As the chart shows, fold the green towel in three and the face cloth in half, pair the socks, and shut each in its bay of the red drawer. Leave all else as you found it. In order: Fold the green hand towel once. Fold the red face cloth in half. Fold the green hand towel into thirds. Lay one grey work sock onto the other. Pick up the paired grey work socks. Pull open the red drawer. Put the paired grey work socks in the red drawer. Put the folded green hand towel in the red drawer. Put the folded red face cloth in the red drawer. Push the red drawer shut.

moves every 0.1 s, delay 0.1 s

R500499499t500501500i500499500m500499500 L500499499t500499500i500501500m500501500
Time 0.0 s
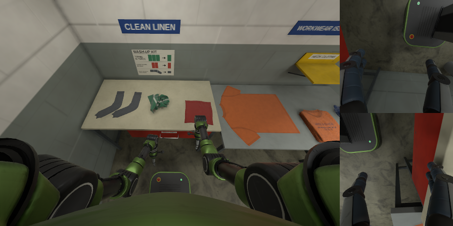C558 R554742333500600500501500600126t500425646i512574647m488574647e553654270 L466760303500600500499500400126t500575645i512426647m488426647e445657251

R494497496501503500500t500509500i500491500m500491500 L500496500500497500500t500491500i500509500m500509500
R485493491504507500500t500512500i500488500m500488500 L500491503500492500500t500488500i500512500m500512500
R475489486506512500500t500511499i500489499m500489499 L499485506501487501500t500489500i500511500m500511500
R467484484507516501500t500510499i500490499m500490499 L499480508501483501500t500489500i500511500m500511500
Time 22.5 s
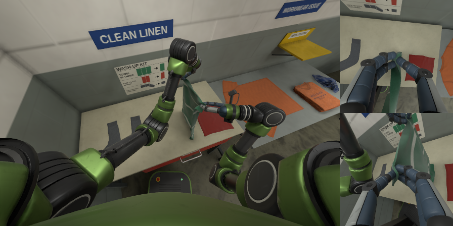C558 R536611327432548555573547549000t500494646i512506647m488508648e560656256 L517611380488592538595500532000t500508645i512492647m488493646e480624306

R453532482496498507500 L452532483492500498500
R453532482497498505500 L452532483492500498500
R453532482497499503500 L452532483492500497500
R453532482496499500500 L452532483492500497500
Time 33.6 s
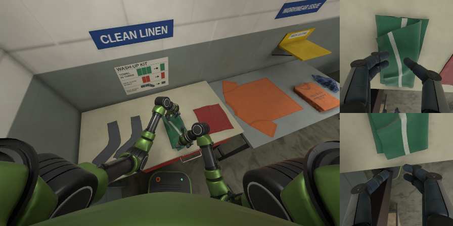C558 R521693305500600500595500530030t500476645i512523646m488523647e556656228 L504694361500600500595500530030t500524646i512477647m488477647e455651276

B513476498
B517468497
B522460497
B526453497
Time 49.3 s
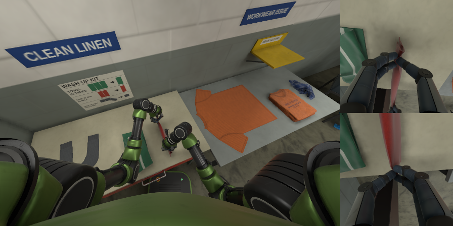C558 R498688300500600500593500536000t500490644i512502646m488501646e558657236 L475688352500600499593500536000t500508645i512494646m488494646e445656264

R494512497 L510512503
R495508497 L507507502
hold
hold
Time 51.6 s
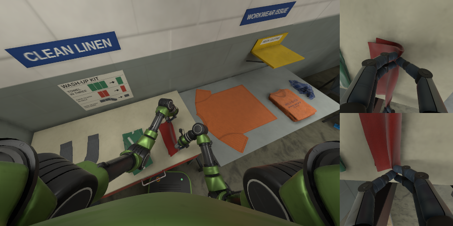C558 R517706307481598493591520536000t500491644i512502646m488501646e555657231 L499706362481598493591520535000t500507645i512494646m488494646e457650279

R520525507497500507500 L520523507497500508500
R515519505498500505500 L516519505498500506500
R508511502499500503500 L509511502
R503505500
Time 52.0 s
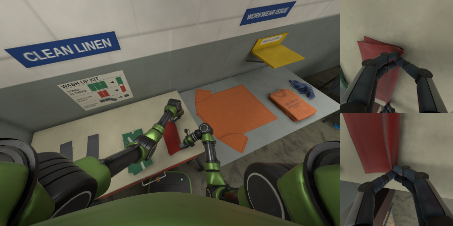C558 R524715310472595489589530535000t500491644i512502646m488501646e552657235 L506715364472595488589531535000t500507645i512494646m488494646e466644288

hold
L499499499
hold
Rt500519490i500485492 Lt500479488i500517492
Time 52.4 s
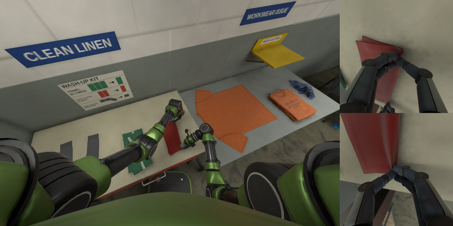C558 R525715310471595489589531535000t500491644i512502646m488501646e553657237 L507715365471595489589531535000t500507645i512494646m488494646e467643290

Rt500511494i500493495m500494495 Lt500488493i500508495m500508495
Rt500495500i500511500m500511500 Lt500505498i500493499m500493499
Rt500484502i500522501m500522501 Lt500517501i500482501m500482501
Rt500481503i500522501m500521501 Lt500520502i500481501m500481501
Ri500516501m500517501 Lt500515502m500486501
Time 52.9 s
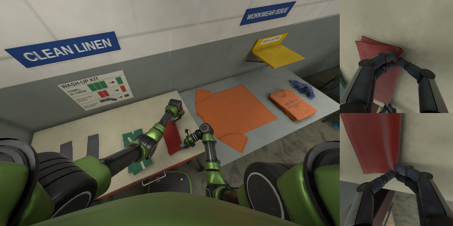C558 R525715310471595489589531535017t500481645i512516646m488514646e552657236 L507715365472595489589531535017t500517645i512484646m488484646e467643290

Rt500495500i500507500m500508500 Lt500506500i500494500m500494500
Ri500502500 Lt500501500i500499500
R500497499501500500500 L500497499
R501485500504500499500 L501485500
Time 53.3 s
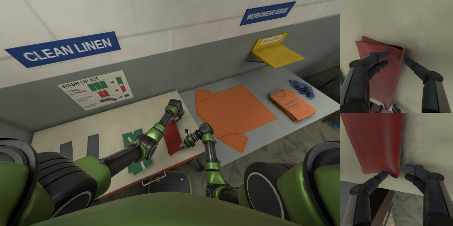C558 R525715310471595489589531535036t500473645i512526646m488526646e552657236 L507715365472595489589531535035t500527645i512475647m488475646e467643290

R504472502507501497500 L500471499
R509463510508504495500 L493461496501500497500
R514462519507507494500 L482458491503500494500
R519467533504511494500 L466463484504500490500
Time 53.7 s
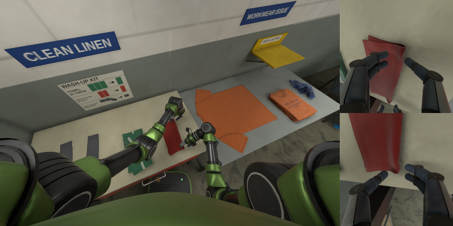C558 R527706313475597497591524534036t500473645i512526646m488526646e552657234 L506705364474596490589528535035t500527645i512475646m488474646e463646286

R523474544500513495500 L452469478505500487500
R526480552496515495500 L443476475505500485500
R528483555494516494500 L440479474506500485500
R528483556494517494500 L439485473505500487500
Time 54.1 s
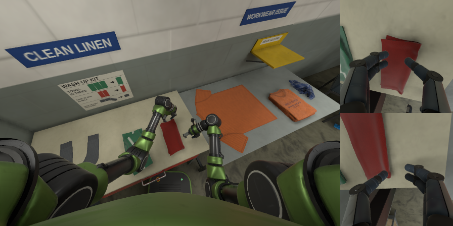C558 R536696329481598500596518519036t500473645i512526646m488526646e554657250 L490694357490599497593511536035t500527645i512475646m488474646e450654270

R529483555495517493500 L439490472504500489500
R528483554496517493500 L439496471503500492500
R528483554498517492500 L439501472502500494500
R528483554500517492500 L438503472501500495500
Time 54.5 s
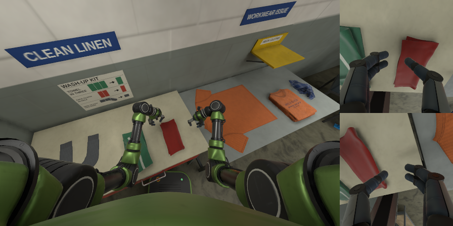C558 R546692347488599496599512499036t500473645i512526647m488526646e556655265 L471691349503600502593497536035t500527645i512475646m488474646e444657258

R527483553502516492500 L438504472501501496500
R524485547503514493500 L438504472501500496500
R520488538503512494500 L438504472502500496500
R513492523502508496500 L438504472502500496500
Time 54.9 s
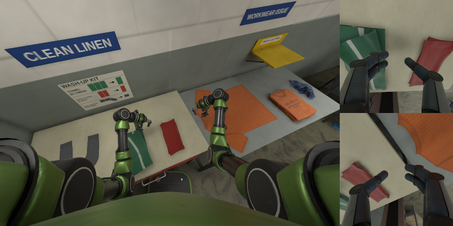C558 R556686366496600498598503479036t500473645i512526646m488526646e560650280 L449692339509600504593490536035t500527645i512475646m488474646e442658248

L438504472502500497500
L439504471503500498500
L441504472505500501500
L447504475507500503500
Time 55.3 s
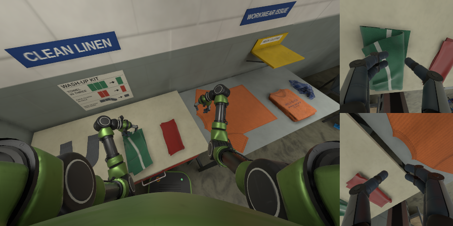C558 R559684372500600500596500472036t500473645i512526647m488526646e561648285 L427693330514599507592484535035t500527645i512475646m488474646e443658244

L457503480508499505500
L473502487m500501500
hold
hold
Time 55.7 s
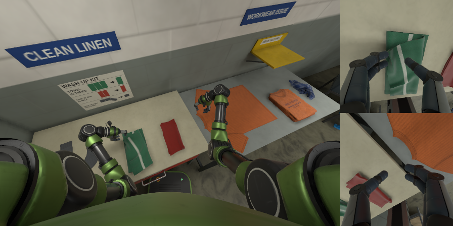C558 R559684372500600500596500473036t500473645i512526647m488526646e561648285 L411695323511598517592484535035t500527645i512475646m488475646e444658243

L499500499500500501500
hold
hold
R500499499 L501509499498500499500
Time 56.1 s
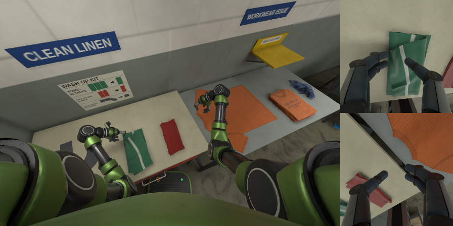C558 R559684372500600500596500473036t500473645i512526647m488526646e561648285 L410695322510598517593485535034t500527645i512475646m488475646e444658243

L501519499495501497500
L502529499493501496500
L502533499493500496500
L503533499495500497500
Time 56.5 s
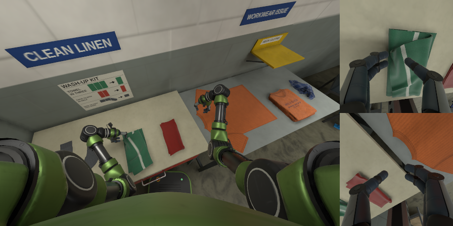C558 R559684372500600500596500473036t500473645i512526647m488526646e561648285 L410702322513599510592484535034t500527645i512475646m488475646e443658245

L504529499497500498500
L504523499
L503517499
L502510499500500500500
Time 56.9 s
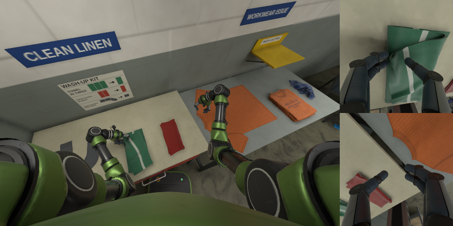C558 R559684372500600500596500473036t500473645i512526647m488526646e561648285 L412713322516599507592483536034t500527645i512475646m488475646e442658246

hold
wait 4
L501499499
hold
L501499500
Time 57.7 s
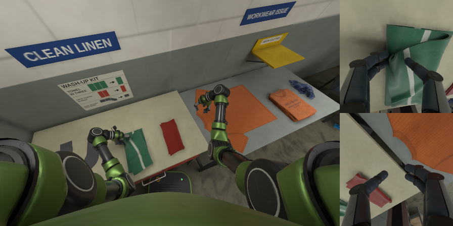C558 R559684372500600500596500473036t500473645i512526647m488526646e561648285 L412714322516599506592483536034t500527645i512475646m488475646e442658246

hold
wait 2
L500500498t500496500i500504500m500504500
L501500497t500495500i500505500
L502500496t500495500i500505500m500504500
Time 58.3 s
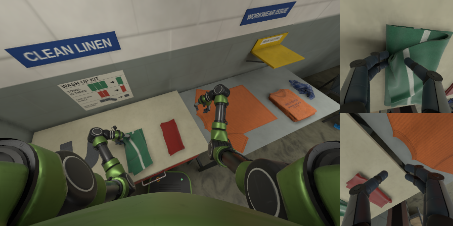C558 R559684372500600500596500473036t500473645i512526646m488526646e561648285 L412714322516599506592483536029t500524645i512478647m488478646e442658245

L502500496t500495500i500505500m500504500
Lt500495500i500505500m500504500
L500500498t500495500i500505500m500504500
Lt500495500i500505500m500504500
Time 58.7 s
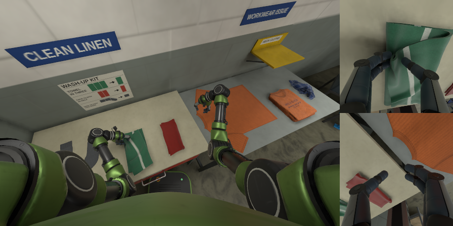C558 R559684372500600500596500473036t500473645i512526646m488526646e561648285 L413715321516599506592483536019t500518645i512483647m488482646e443658245

Lt500495500i500505500m500504500
Lt500495500i500505500m500504500
Lt500495500i500505500m500504500
Lt500495500i500505500m500504500
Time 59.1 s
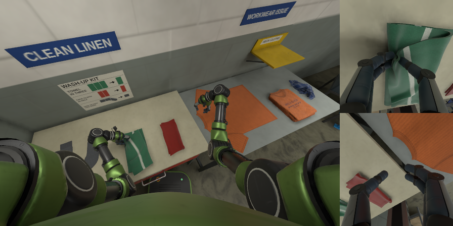C558 R559684372500600500596500473036t500473645i512526647m488526646e561648285 L413715321516599506592483536008t500512646i512488647m488486646e443658245

Lt500495500i500505500m500505500
Lt500494500i500506500m500505500
Lt500493499i500507499m500505500
Lt500497499i500508499m500506500
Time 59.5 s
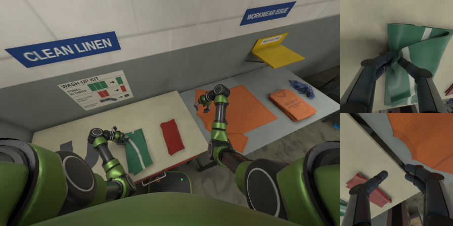C558 R559684372500600500596500473036t500473645i512526646m488526646e561648285 L412715321516599506592483536002t500510647i512491648m488489647e443658245

Li500504498m500507499
Lm500508499
Lm500508498
Lt500491496i500508497m500507497
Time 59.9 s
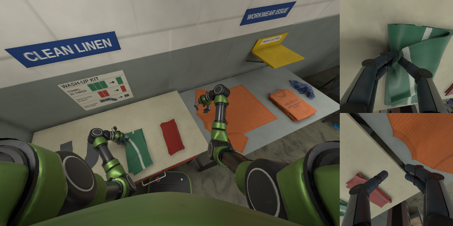C558 R559684372500600500596500473036t500473645i512526647m488526646e561648285 L412715321516599506592483536002t500511647i512492648m488492648e443658245

L499497502500500499500t500482491i500515494m500513493
L498493506501500497500t500474486i500521490m500519490
L494491512502500495500t500473485i500521489m500520489
L491492518503500493500
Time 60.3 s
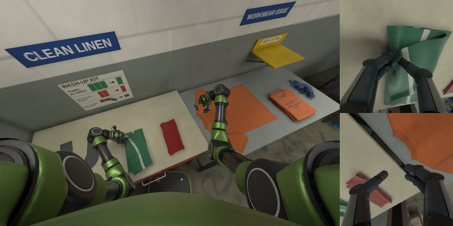C558 R559684372500600500596500473036t500473645i512526647m488526646e561648285 L412713323518598507591481536000t500509646i512495647m488494647e442658246

L489496523503500491500
L488501524504500490500
L489505521504500490500
L491506516504500492500
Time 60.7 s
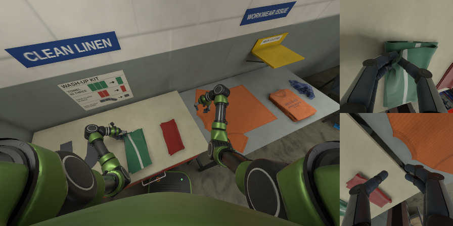C558 R559684372500600500596500473036t500473645i512526647m488526646e561648284 L408713332530595511588468534000t500509646i512495647m488494647e433657255

L494505510503500494500
hold
hold
L501500499
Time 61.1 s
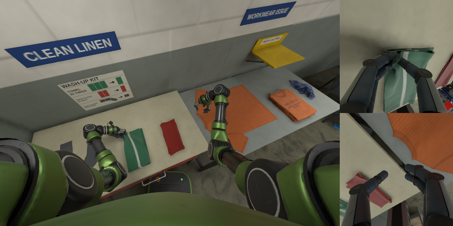C558 R559684372500600500596500473036t500473645i512526647m488526646e561648284 L407714335535593514586462533000t500509646i512495647m488494647e430656258

hold
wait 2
L503499500500500498500
L506499501501500497500
L508499502502500496500
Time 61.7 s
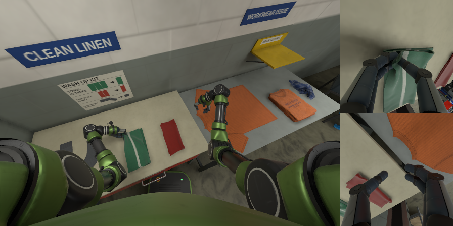C558 R559684372500600500596500473036t500473645i512526647m488526646e561648284 L408714335537592514586461533000t500509646i512495647m488494647e430656259

L508500502502500496500
L505500501502500496500
hold
hold
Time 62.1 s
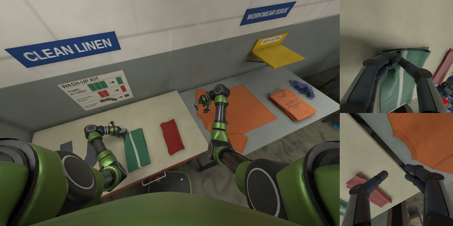C558 R559684372500600500596500473036t500473645i512526646m488526646e561648284 L410714336541590516584456533000t500509646i512495647m488494647e430656259

hold
Lt500478488i500516492m500516492
L501499500t500492494i500503496m500503496
Lt500508498i500489499m500489499
Lt500514500i500484500m500485500
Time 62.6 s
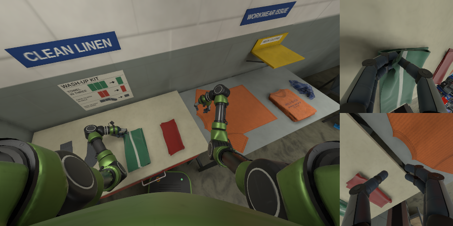C558 R559684372500600500596500473036t500473645i512526647m488526646e561648285 L410714336541590516584456533000t500509645i512493646m488493646e430656259

Lt500515501i500483501m500484501
Lt500509501i500490501m500491501
Lt500503500i500497500m500497500
hold
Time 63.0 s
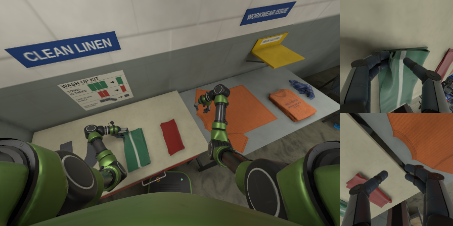C558 R559684372500600500596500473036t500473645i512526646m488526646e561648284 L410714336541590516584456532028t500523646i512478646m488478646e430656259

Lt500499500
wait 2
L495499497t500502500i500498500m500498500
L489497495500500501500
L483494493499499503500
L480490492499499505500
L482483491499499509500
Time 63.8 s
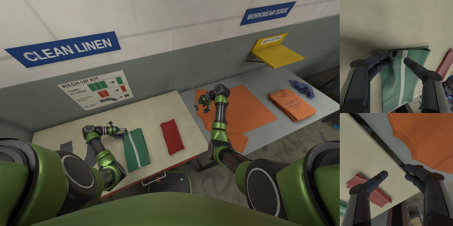C558 R559684372500600500596500473036t500473645i512526647m488526646e561648284 L405713335539591516584458533031t500525646i512476646m488477646e428655259

L487475491499499513500
L496467491498499517500
L506463492497500518500
L520465493496500515500
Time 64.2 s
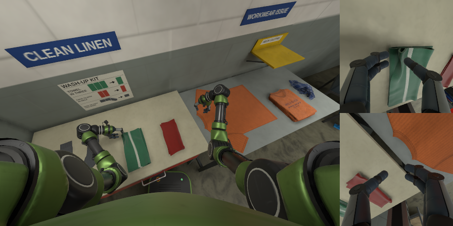C558 R559684372500600500596500473036t500473645i512526647m488526646e561648284 L401704332523596515590473535032t500525646i512476646m488476646e434657255

L532471493495501510500
L544480493494502504500
L553487494494502501500
L559491494496502500500
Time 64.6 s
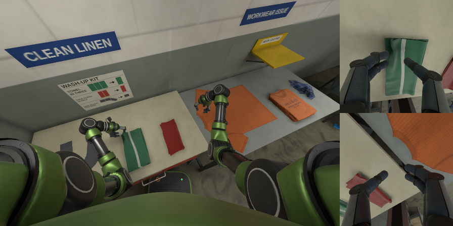C558 R559684372500600500596500473036t500473645i512526647m488526646e561648285 L410695330511599509593486535032t500525646i512476646m488476646e438657250

L562492493497503500500
L562493492498503501500
L562493492499503501500
L562494492500502502500
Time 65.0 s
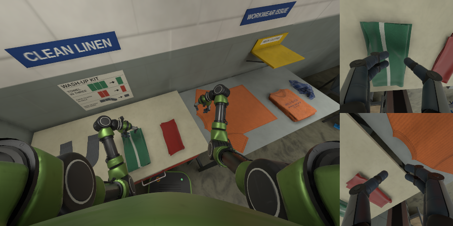C558 R559684372500600500596500473036t500473645i512526647m488526646e561648285 L435692327510599503594490532032t500525646i512476646m488476646e444658240

L562493492500502502500
L562493493500502502500
L562493493499503501500
L563493493499503501500
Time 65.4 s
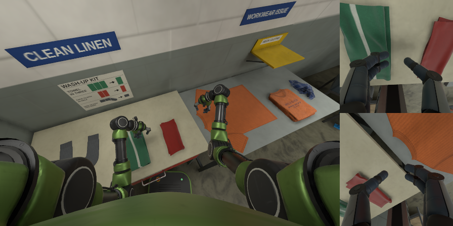C558 R559684372500600500596500473036t500473645i512526647m488526646e561648285 L454690325506600503595493530032t500525646i512476646m488476646e444657235

L563494493499503502500
L563494493500502502500
L562493493500502502500
L562493493499502501500
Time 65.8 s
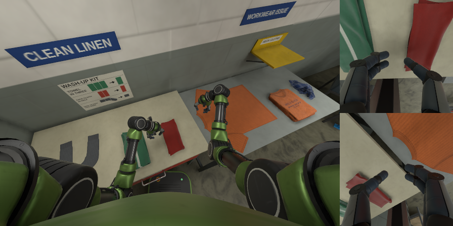C558 R559684372500600500596500473036t500473645i512526646m488526646e561648285 L477687323503600501596497527032t500525646i512476646m488476646e441657236

L560493493499503501500
L554494494499502501500
L544495495500502501500
L527497497
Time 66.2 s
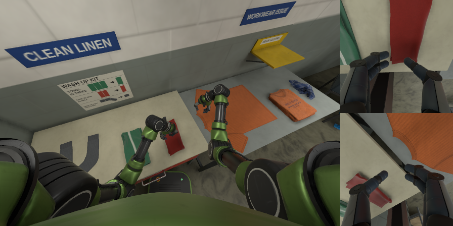C558 R559684372500600500596500473036t500473645i512526647m488526646e561648285 L498685320500600500597500524032t500525646i512476646m488476646e442658244

hold
hold
hold
hold
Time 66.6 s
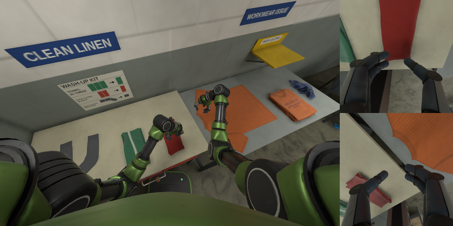C558 R559684372500600500596500473036t500473645i512526647m488526646e560648285 L505684319499600500597501523032t500525646i512476646m488476646e444658247

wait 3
L499500499
hold
hold
B500502501
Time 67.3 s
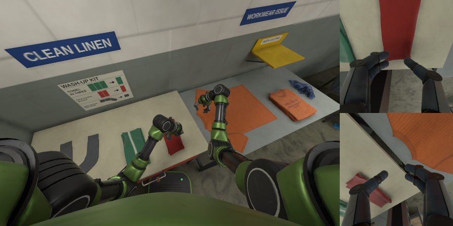C558 R559684372500600500596500473036t500473645i512526647m488526646e561648285 L505685319500600500597500523032t500525646i512476646m488476646e444658247

B499507505
B498515511
B497524517
B496532523
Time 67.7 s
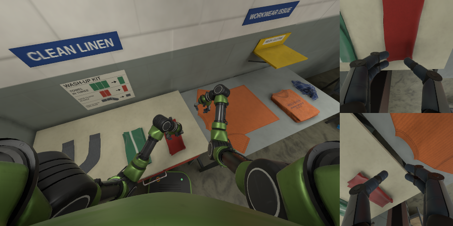C558 R558684372499600500596501473036t500473645i512526647m488526646e558648284 L504685319499600500597501523032t500525646i512476646m488476646e442658247

B495539528
B494545532
B492551536
B491556540
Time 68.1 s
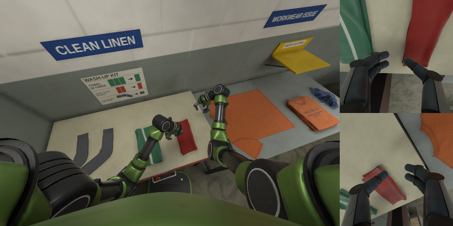C558 R558684372500600500596500473036t500473645i512526646m488526646e560648284 L505685319500600500597500523032t500525646i512476646m488476646e443658246

L499499498500500500500 B491560544
B490563547
B490566548
B489568549
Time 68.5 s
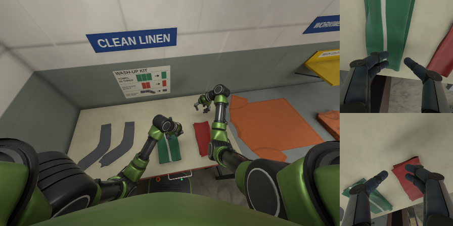C558 R559684372500600500596500473036t500473645i512526647m488526646e555648285 L505685319500600500597500523032t500525646i512476646m488476646e439658245

B489569550
B489569550
L500499498 B490567548
B490564546
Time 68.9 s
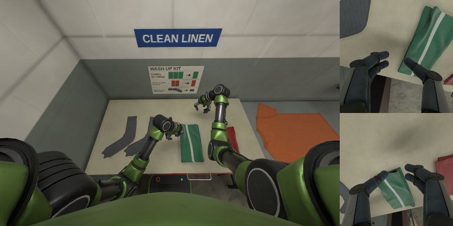C558 R559684372500600500596500473036t500473645i512526647m488526646e556648285 L505685319500600500597500523032t500525646i512476646m488476646e440658245

B490561545
B491557542
B492552538
B494547533
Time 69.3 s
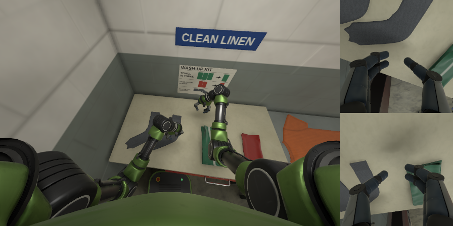C558 R559684372500600500596500473036t500473645i512526646m488526646e561648284 L506685319500600500597500523032t500525646i512476646m488476646e445658247

B495540529
B496533524
B496526519
B497518513
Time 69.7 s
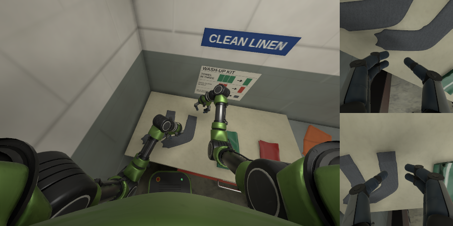C558 R560684372500600500596500473036t500473645i512526647m488526646e562648285 L506685319500600500597500523032t500525646i512476646m488476646e445658247

B499510507
hold
hold
hold
